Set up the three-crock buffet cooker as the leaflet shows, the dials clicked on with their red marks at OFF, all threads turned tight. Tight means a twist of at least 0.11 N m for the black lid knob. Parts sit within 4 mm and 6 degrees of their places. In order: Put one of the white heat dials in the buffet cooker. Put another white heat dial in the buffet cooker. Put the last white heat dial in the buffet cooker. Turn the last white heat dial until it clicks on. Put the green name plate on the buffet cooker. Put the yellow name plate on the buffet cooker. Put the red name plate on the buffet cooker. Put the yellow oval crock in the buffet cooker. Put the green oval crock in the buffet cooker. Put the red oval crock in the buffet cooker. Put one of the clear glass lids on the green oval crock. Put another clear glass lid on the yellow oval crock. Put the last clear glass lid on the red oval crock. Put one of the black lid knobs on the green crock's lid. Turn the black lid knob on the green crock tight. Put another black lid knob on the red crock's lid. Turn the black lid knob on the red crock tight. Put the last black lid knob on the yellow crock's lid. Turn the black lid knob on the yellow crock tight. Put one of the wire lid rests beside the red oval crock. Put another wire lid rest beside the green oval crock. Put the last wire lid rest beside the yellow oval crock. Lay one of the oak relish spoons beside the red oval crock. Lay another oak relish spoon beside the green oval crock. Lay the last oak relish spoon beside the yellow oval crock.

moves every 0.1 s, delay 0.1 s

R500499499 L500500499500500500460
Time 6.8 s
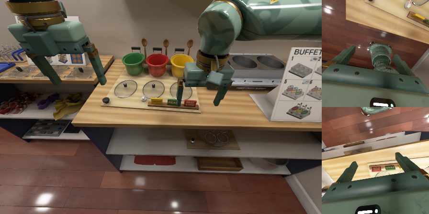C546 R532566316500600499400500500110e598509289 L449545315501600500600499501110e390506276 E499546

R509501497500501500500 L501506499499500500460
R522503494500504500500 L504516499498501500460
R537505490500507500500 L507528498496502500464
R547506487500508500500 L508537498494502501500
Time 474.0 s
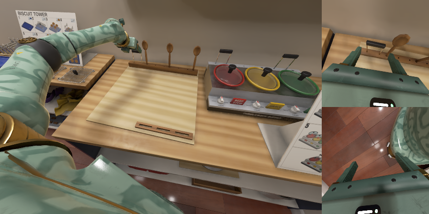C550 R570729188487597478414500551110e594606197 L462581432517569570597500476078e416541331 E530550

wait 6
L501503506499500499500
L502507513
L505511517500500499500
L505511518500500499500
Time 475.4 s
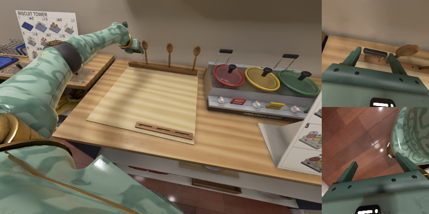C550 R570729188487597478414500551110e594606197 L464587442519570569597498476078e429545335 E530550

hold
hold
L500500499500500500494
hold
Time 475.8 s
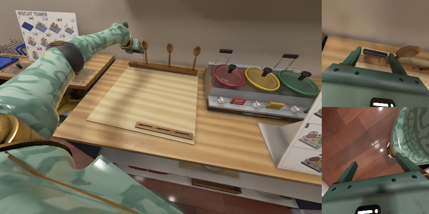C550 R570729188487597478414500551110e594606197 L464587442519569570597498476072e430545335 E530550

L499499500500500500494
L499499500
L500499500500500500494
hold
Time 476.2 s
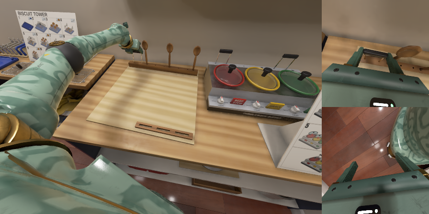C550 R570729188487597478414500551110e594606197 L464587442519570569597498476065e430545336 E530550

L500499499500500500494
hold
hold
hold
L497489500500500498500
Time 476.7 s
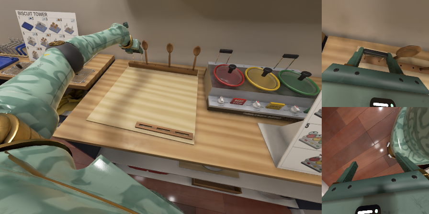C550 R570729188487597478414500551110e594606197 L464587442519569570597498476065e429545335 E530550

L495478501499500496500
L495472501499500495500
L495473499499500495500e495487499
L494479490
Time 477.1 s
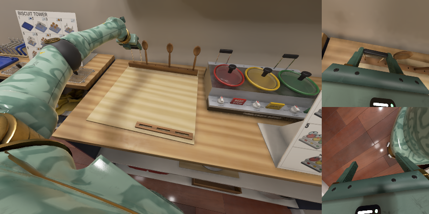C550 R570729188487597478414500551110e594606198 L462578442523569569597492476065e428541335 E530550

L495483479
L504480471500499500500
L515475467500497500500
L527471468501496501500
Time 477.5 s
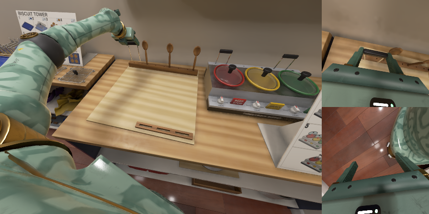C550 R570729188487597478414500551110e594606198 L463570433523569569597491478065e415537331 E530550

L534470471501496501500
L538469474501495501500
L538469474501495502500e516483506
L537470474501495502500e517481505
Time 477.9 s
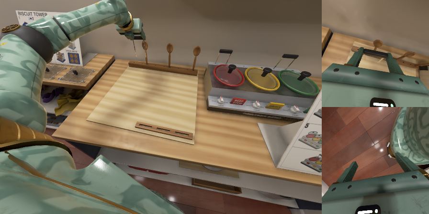C550 R570729188487597478414500551110e594606198 L476557420516568571598493484065e417531331 E530550

L535471474501495501500
L529476479501496501500
L523481484501497501500
L513489491
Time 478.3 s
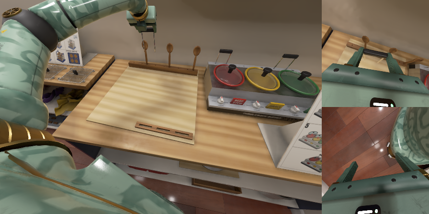C550 R570729188487597478414500551110e594606197 L489546411510567573599495490065e425525333 E530550

hold
hold
hold
hold
